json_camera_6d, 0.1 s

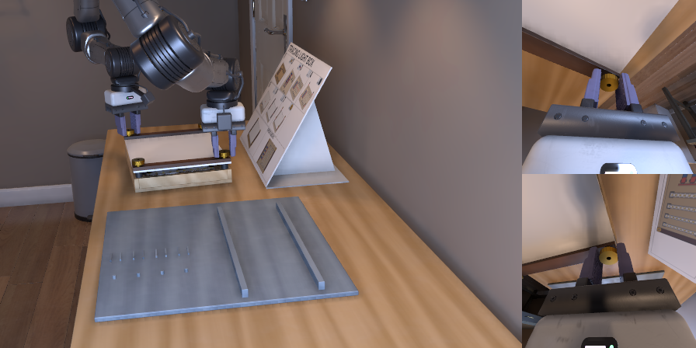R -84 -55 1600, 2 95 31, 99 -7 13, 26. L -340 -116 1809, 3 95 32, -84 19 -51, 27. Base. Camera 521, -3 -95 -31
{"right": {"position": [-0.084, -0.055, 1.600], "rotation": [-0.146, -0.301, 0.943, 0.989, -0.068, 0.131], "gripper": 0.026}, "left": {"position": [-0.340, -0.116, 1.809], "rotation": [0.541, 0.251, -0.802, -0.840, 0.193, -0.506], "gripper": 0.027}, "base": [0.000, 0.000, 0.000]}

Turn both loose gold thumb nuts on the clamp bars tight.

{"right": {"position": [-0.084, -0.055, 1.601], "rotation": [0.327, -0.306, 0.894, 0.945, 0.075, -0.320], "gripper": 0.000}, "left": {"position": [-0.339, -0.117, 1.810], "rotation": [0.188, 0.304, -0.934, -0.982, 0.087, -0.169], "gripper": 0.000}, "base": [0.000, 0.000, 0.000]}
